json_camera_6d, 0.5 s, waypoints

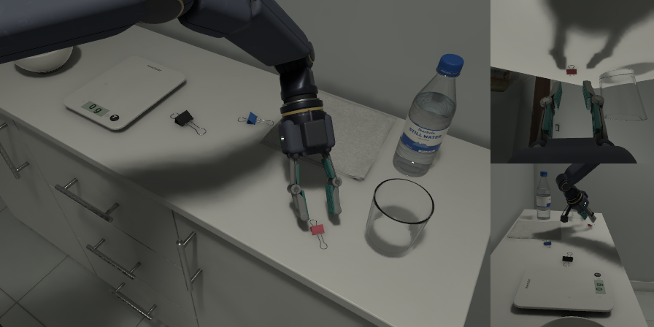R 109 65 612, 16 99 2, 97 -17 15, 37. Camera 1329, -1 -70 -72
{"arm": {"position": [0.109, 0.065, 0.612], "rotation": [-0.155, 0.001, 0.988, 0.974, -0.167, 0.153], "gripper": 0.037}}

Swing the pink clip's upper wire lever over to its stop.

{"arm": {"position": [0.109, 0.087, 0.623], "rotation": [-0.146, 0.002, 0.989, 0.976, -0.164, 0.145], "gripper": 0.013}}
